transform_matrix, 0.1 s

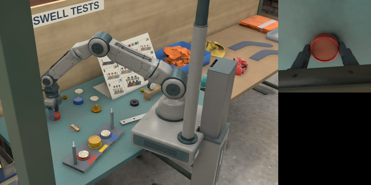R 664 162 863, 0 0 -100, 32 -95 0, 58. Base. Camera -439 1325 1967, 39 -76 -53, -88 -47 2
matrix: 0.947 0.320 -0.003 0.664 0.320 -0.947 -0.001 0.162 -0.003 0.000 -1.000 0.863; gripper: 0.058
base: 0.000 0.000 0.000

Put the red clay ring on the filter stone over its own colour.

matrix: 0.933 0.361 -0.003 0.636 0.361 -0.933 -0.001 0.179 -0.003 0.000 -1.000 0.888; gripper: 0.046
